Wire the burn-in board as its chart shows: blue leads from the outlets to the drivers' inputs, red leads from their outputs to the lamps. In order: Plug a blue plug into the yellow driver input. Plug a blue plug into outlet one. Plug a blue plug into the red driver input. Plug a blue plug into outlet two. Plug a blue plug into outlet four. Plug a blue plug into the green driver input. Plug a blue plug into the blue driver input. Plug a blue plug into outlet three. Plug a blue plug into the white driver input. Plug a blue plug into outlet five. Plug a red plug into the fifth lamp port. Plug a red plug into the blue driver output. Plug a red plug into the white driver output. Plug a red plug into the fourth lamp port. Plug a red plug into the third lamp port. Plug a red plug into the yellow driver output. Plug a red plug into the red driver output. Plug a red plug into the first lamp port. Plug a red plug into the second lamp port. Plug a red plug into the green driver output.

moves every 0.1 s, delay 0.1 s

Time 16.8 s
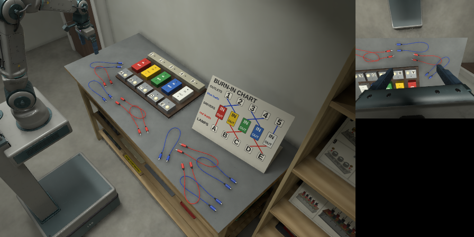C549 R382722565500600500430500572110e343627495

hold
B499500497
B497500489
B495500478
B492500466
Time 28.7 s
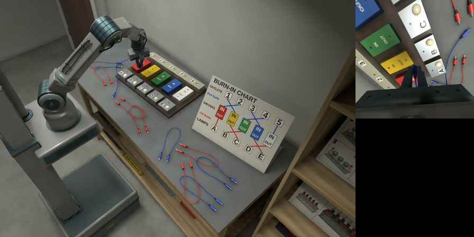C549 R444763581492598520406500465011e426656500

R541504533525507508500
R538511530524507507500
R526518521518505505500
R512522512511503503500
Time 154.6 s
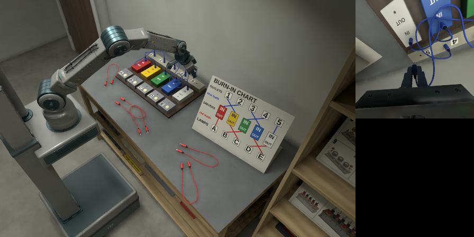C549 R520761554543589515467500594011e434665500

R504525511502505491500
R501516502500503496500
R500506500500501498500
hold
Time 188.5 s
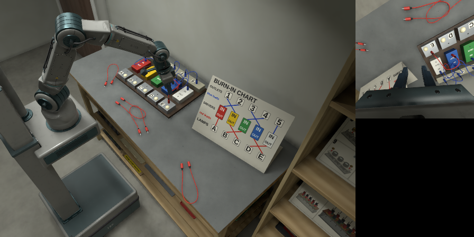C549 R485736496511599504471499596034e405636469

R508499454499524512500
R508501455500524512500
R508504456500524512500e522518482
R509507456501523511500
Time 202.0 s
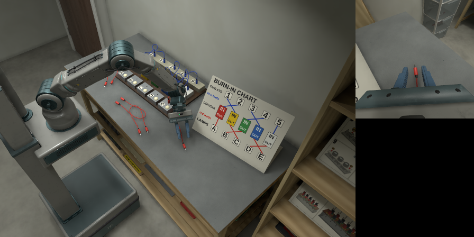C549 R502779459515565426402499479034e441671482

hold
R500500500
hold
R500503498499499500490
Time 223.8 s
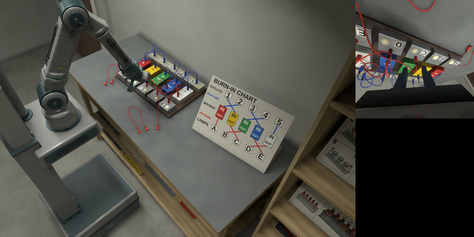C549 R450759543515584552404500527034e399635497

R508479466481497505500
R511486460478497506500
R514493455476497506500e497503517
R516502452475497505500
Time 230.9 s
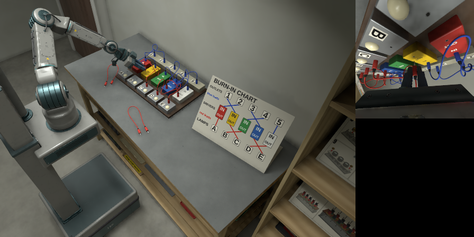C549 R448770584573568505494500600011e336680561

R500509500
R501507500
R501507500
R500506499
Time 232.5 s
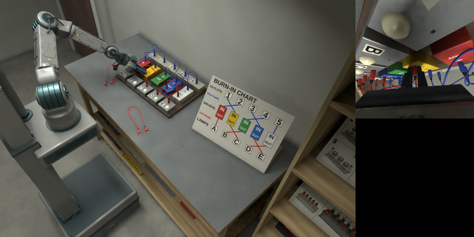C549 R449777584574567505494500600011e337685564

hold
R500501499500500500517
hold
hold
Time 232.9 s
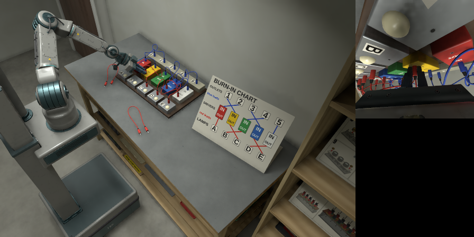C549 R448777584574567505494500600025e337684563

R501499500
R499498500500500501500
R492491500500499502500
R484483499499497503506
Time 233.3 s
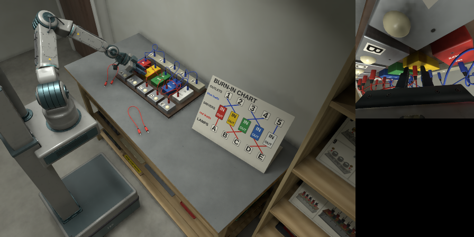C549 R448777584573568505494500600028e337683563

R479473499499492509500
R478467499498487515500
R481467498497484518500
R482470499495482519500
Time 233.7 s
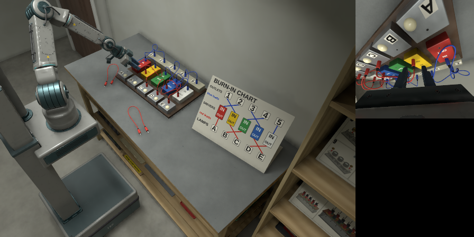C549 R439765583561579513480500598034e341663553

R482472500493482519500e536456458
R482473499492482519500e528468465
R479476498491482519500e522478472
R477478499490482518500
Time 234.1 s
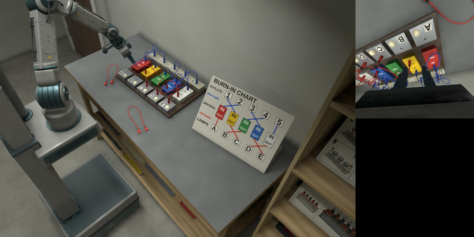C549 R431754583533593516455501589034e356643535

R474482498489482517500
R471487498488482517500
R470495498487482516500
R470503498486483515500
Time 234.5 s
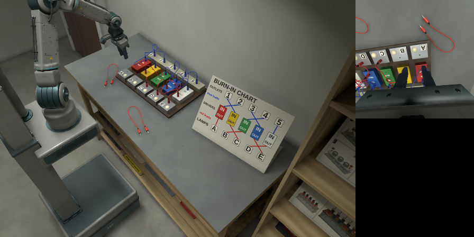C549 R420747582506600505433500574034e362639529

R471512499485483514500
R474518498484482512500
R477522498483482511500
R480525498482483510500
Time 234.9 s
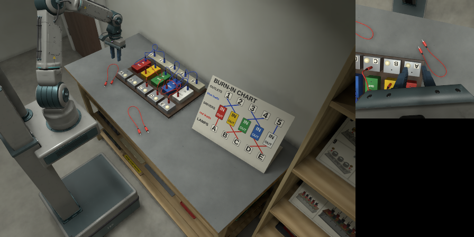C549 R408752581489598482416501554034e365644536

R483527499482483509500
R486529499482483508500
R488530499481483507500e497542535
R490531499481482506500
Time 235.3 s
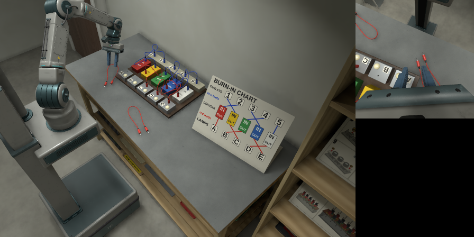C549 R401764580485587453405500531034e366658550

R492531500481482504500
R494530499482483502500
R496525499485487501500
R498519500489491501500
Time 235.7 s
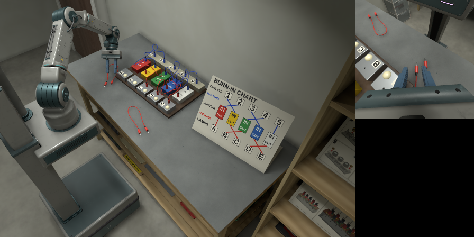C549 R398777580496570429400500505034e363678563

R499510500494495500500
R500503499
hold
hold
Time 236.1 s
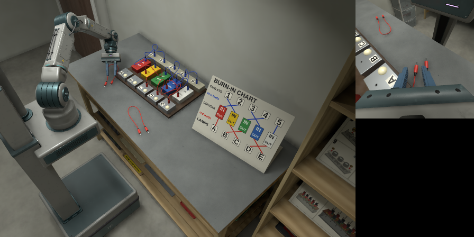C549 R398780580501564423400500499034e362687567

R500506494500500500494
R499513488
R499518488501499501500
R499519492
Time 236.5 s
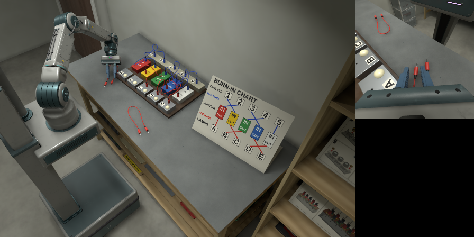C549 R397784577501564423400500499028e362687567

R500516495500500500500
R500511498
hold
hold
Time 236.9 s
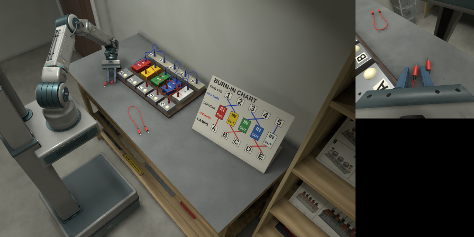C549 R397789575501564423400500499028e362690568

R500500501
R500499501
hold
R500499500500500500487
hold
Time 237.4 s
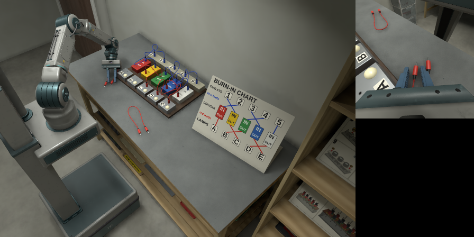C549 R397789576501564423400500498025e362690568

hold
hold
R500500499500500500485
hold
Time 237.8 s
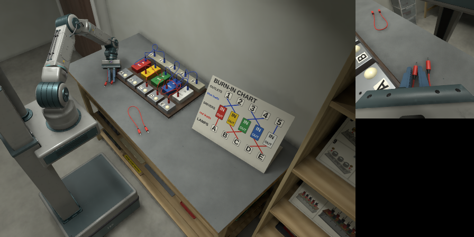C549 R397789576501564423400500498011e362690568

hold
hold
R501488501503500500500
R501476501508500500500e495470489
R502462501514501500500e494450478
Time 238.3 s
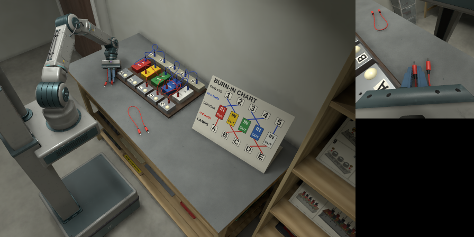C549 R397788576501565424400500498011e362687567

R504452502519502500500e497438468
R507446504523502500500e500433459
R510446505524502500500e502438454
R513447508524502500500
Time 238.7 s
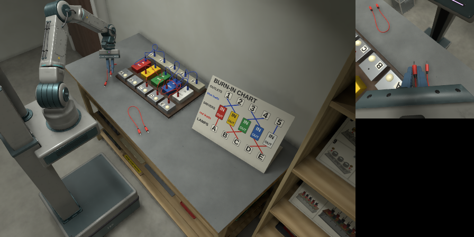C549 R399769577500583444400500501011e361663554

R517448511524502499500
R523450515525502499500
R527454518525502499500
R534462522525502499500
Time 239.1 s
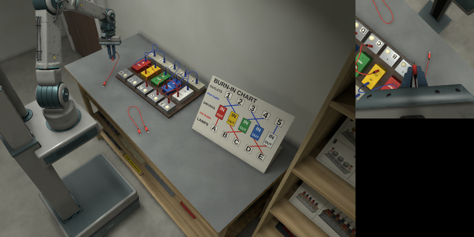C549 R406747581499597478400500504011e364642534

R539474526526502499500
R541496528526502499500
R538517526526502498500
R529534521526502498500e529506500
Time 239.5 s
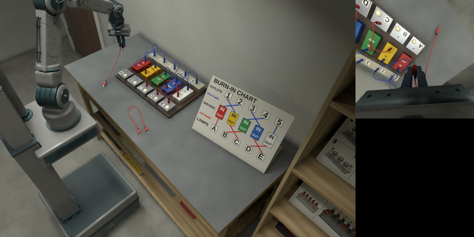C549 R422736592500599515400499507011e372637524

R520542514524502498500
R512538506519502498500
R506528502513501499500
R501521501509500499500e528507492
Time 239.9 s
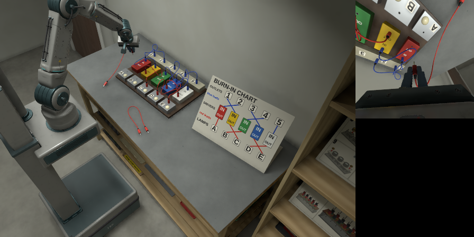C549 R432751598504589546400500509011e386640523

R500519501508500499500e528508492
R501519501508501499500e531510491
R502519500508501500500e530512493
R501523500508500500500e520514504
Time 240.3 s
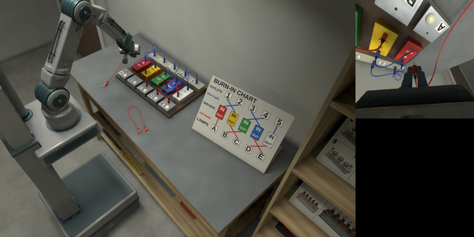C549 R432760599506582557401500510011e398643519

R501523502507500499500e508514515
R501514501e501509513
R501504500502501499500e500503505
Re500500501
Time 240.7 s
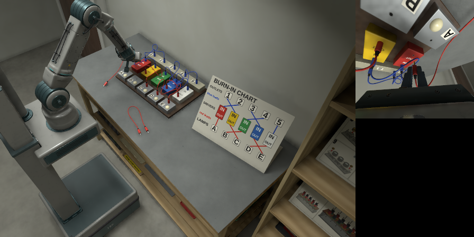C549 R433768599507577564401500511011e404648523

R500500500500500500500
hold
hold
hold
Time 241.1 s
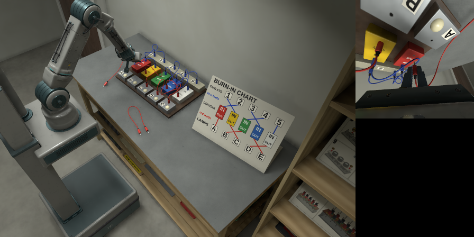C549 R433768599507576564401500511011e404648523

hold
hold
hold
R500506494
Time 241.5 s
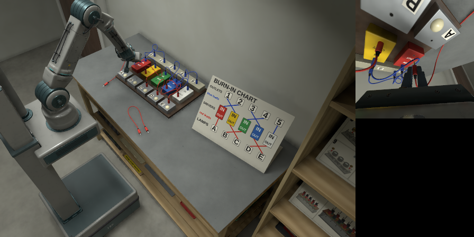C549 R433768599507576564401500511011e404648523

R500513490
R500514495
R500510504
R500505510
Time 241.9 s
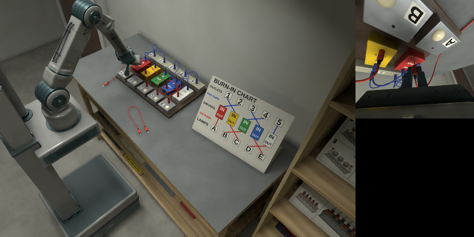C549 R433772597507576564401500511011e404650525

R500502510
R501499505
R501499499
R500503497
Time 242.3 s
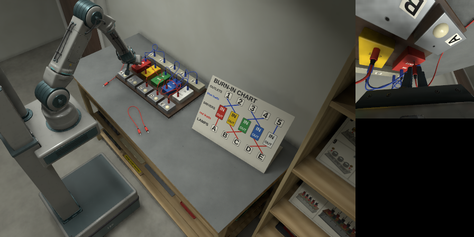C549 R433774600507576564401500511011e404652527

R500506498
R500505500
hold
hold
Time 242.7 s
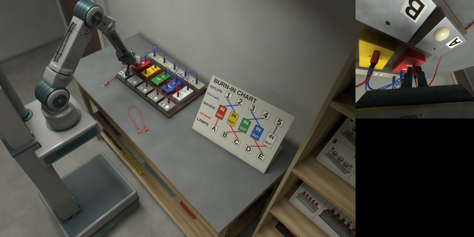C549 R433775600507576564401500511011e405652528

R500505500
R500509500
R500511500
R500511500
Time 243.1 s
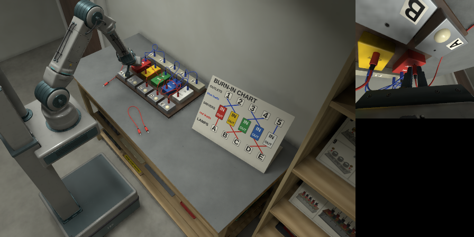C549 R433776599507576565401500511011e405653529

R500510500
hold
R500503500
R500499500
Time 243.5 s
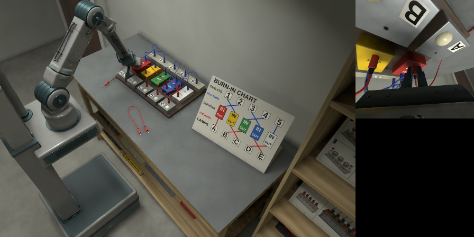C549 R433777600507575565401500511011e405654530

hold
hold
R500499499500500500517
hold
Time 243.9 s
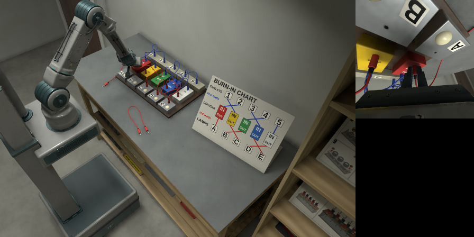C549 R433777600507576564401500511011e405654530

hold
hold
R500498499
R499490493
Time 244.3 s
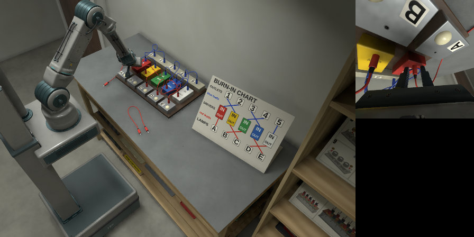C549 R433777599507576564401500511028e405654530

R498480486499500500506e497483479
R496467480498500500500
R493459479497500501500
R491466484494501501500
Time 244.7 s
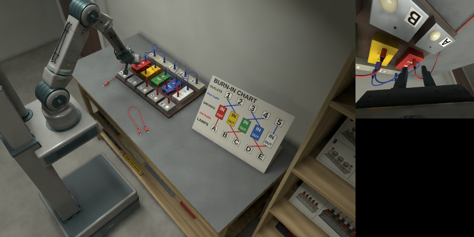C549 R432766593507578563401500511034e403647522

R493479490492502501500
R495486494492502501500
R495486494492502501500
R493486494492502501500
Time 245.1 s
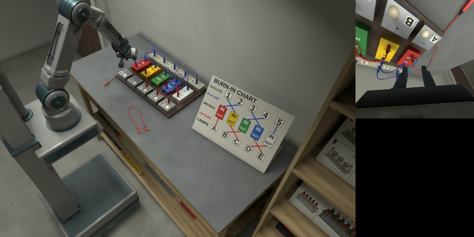C549 R429757589508584554401500514034e397639511

R490485494491502502500
R486484491487503503500e462491507
R482482488484504503500e464492504
R477484486482505503500
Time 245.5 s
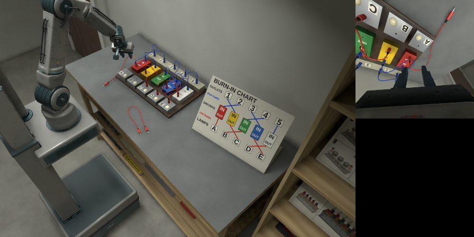C549 R424750585506591540401499517034e382634514

R469489486478506505500
R462496485475506506500
R459507487474506506500
R461518489474506507500
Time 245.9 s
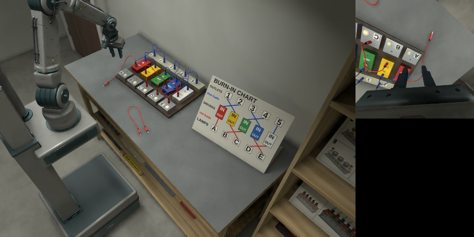C549 R410746579502600509403500525034e369633517

R465528491474507508500
R469534494475507509500
R475539495475506509500
R482542496476506510500
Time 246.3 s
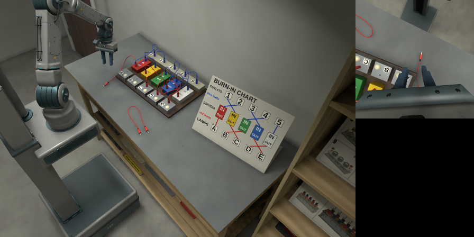C549 R396758576490596473406500535034e365642534

R487545498476506511500
R491542499478506510500
R495534499483505508500
R497523499489503506500
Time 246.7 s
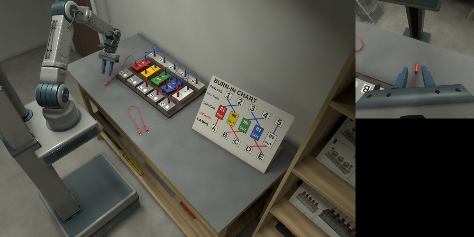C549 R391776575474579444410501543034e370665555

R499512499495502504500
hold
R500500499500500500500
hold
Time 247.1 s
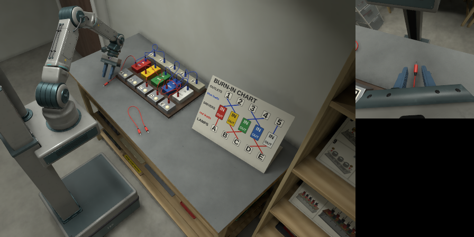C549 R391780575469573439411499545034e373675560

R499501499500501500490
R497506496498506501500e502505502
R496513493497510501500e505510504
R496519493497511502500e508514505
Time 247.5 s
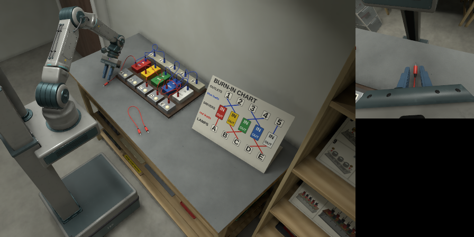C549 R390782574465572439413500550024e373675561

R496520495498509502500
R498516497
R500510499
R500504500
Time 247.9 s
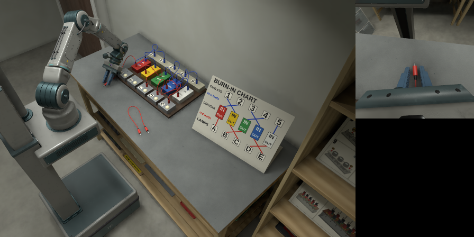C549 R388790572458569441419500558024e376681563

hold
hold
R500500500
R500499500
hold
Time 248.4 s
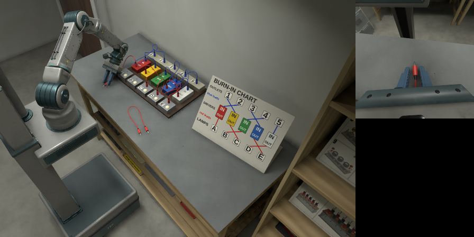C549 R388790572458569441419500558024e377682563

hold
R500499501500500500476
hold
hold
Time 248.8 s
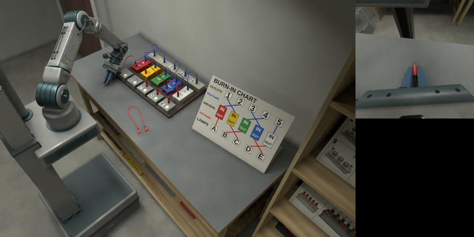C549 R388789572458569441419500558011e377681563

hold
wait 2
R500490500503498498500
R501480500507495495500
R504473501513492492500
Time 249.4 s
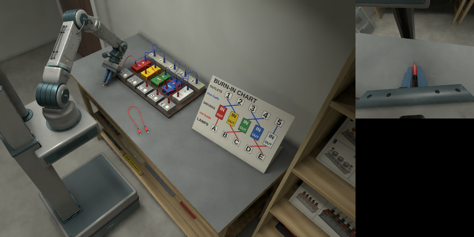C549 R389787572461572443417500556011e376679562

R506471502517489490500
R508470504519488489500
R510470505520488489500
R513471506521487490500
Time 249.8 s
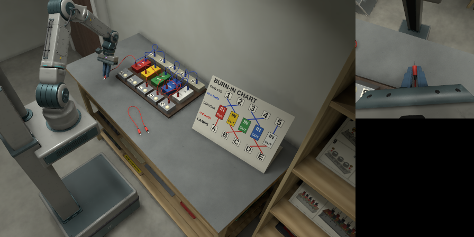C549 R391774574480589459410500543011e368660552

R514472506522487492500
R515473507522487493500
R517474508522488493500
R518475509522488494500
